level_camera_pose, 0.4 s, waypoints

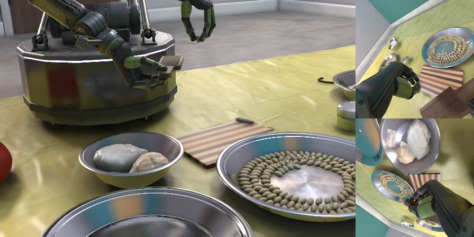R -47 264 1032, 95 3 -31, -3 100 0, 7, tips 15 32 125, 21 54 126, 4 54 125, -12 55 121, -27 55 109. L 47 191 1151, 1 100 0, -98 1 21, 7, tips 16 -36 124, 22 -59 125, 4 -58 125, -13 -59 121, -28 -61 110. Camera 490, -1 35 94, 100 3 0
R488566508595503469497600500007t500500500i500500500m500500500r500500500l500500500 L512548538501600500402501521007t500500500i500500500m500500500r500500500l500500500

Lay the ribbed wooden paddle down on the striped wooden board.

R488566508595503469497600500000t500519493i500493497m501490494r500498499 L495552537500600500401500514008
